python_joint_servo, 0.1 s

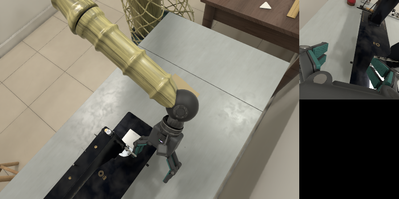R joints 129 71 24 80 59 71 107, 673 -943 819, 0 -71 -71, -100 0 0, 112. Torso joints 553. Camera 768 -964 1450, -34 29 -90, 79 60 -11
arm.servo_j([2.255, 1.236, 0.414, 1.396, 1.027, 1.241, 1.875])
arm.gripper.move(0.112)
torso.move(0.553)

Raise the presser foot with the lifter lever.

arm.servo_j([2.269, 1.231, 0.417, 1.391, 1.036, 1.252, 1.855])
